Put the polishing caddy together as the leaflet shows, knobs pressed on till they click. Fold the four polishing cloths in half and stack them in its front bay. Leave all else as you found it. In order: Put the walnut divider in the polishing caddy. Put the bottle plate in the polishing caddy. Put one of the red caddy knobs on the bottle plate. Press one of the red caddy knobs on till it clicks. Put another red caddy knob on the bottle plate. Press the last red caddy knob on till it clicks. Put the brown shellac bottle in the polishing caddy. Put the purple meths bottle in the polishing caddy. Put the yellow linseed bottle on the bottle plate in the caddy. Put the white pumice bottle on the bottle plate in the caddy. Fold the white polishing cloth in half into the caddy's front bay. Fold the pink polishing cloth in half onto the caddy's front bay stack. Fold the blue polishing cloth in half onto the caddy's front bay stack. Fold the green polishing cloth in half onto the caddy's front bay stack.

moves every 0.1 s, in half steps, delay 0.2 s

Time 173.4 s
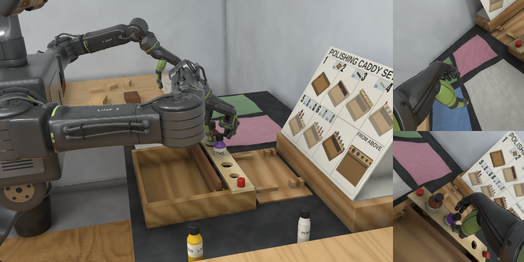C522 R510614521500600500589500545038t515520624i523573625m506574625r490540560l479540555e488567431 L474598604500600500402500480065t515493624i521413625m504413625r487413622l472410609e377567617

Rr500500502
Rr500500502
R498494496l500500501
R498490496
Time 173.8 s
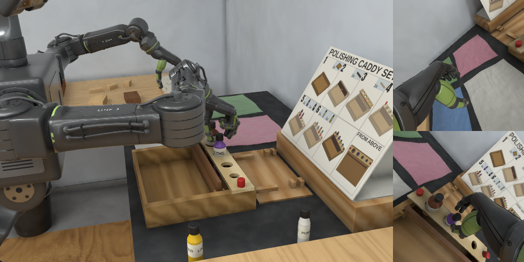C522 R510614521500600500589500545038t515520624i523573625m506573625r490540565l478540558e488567431 L474598604500600500402500480065t515493624i521413625m504413625r487413622l472410609e377567617

R499482498l501500501
R497476499
R497468497
R498462494l500499501
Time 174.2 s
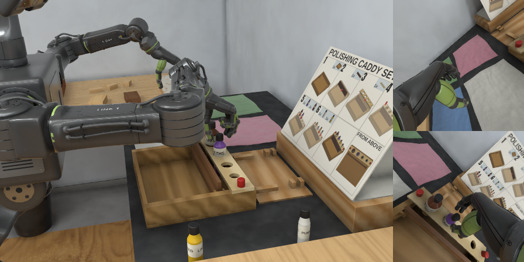C522 R510612521500600500589500545038t515520624i523573625m506573625r490541566l479540559e488565431 L474598604500600500402500480065t515493624i521413625m504413625r487413622l472410609e377567617

R497460484
R494462470500502500500
R490470456
R488484446
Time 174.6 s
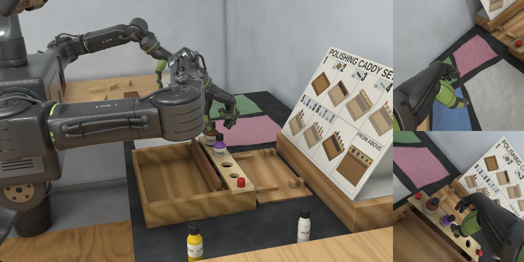C522 R510604519500600500589500545038t515520624i523573625m506573625r490541566l479539560e488562429 L474598604500600499402500480065t515493624i521413625m504413625r487413622l472410609e377567617

R488494442
R488498442e492496447
R488498442500502500500
R487496440
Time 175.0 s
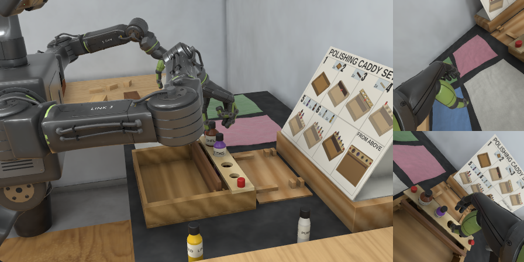C522 R508601508500600500590500544038t515520624i523573625m506573625r490541566l479539560e487561417 L474598604500600499402500480065t515493624i521413625m504413625r487413622l472410609e377567617

R487498440
R488498442
R488498442
R488498442
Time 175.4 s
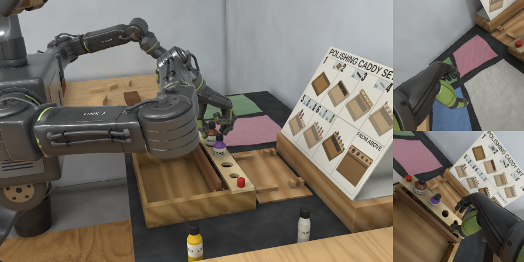C522 R506601495501600500590499544038t515520624i523573625m506573625r490541566l479539560e484562405 L474598604500600499402500480065t515493624i521413625m504413625r487413622l472410609e377567617

R488498442500502500500
R488498442e474496450
R487498440
R487498440
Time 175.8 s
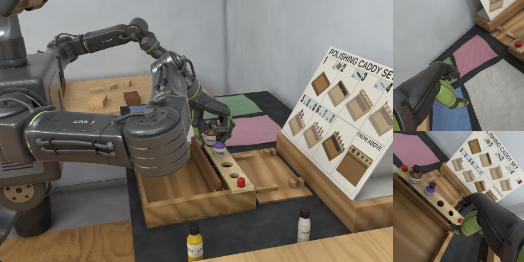C522 R503601483501600500590499543038t515520624i523573625m506573625r490541566l479539560e479562394 L474598604500600499402500480065t515493624i521413625m504413625r487413622l472410609e377567617

R487500440
R488498442
R488498442500502500500
R488498442
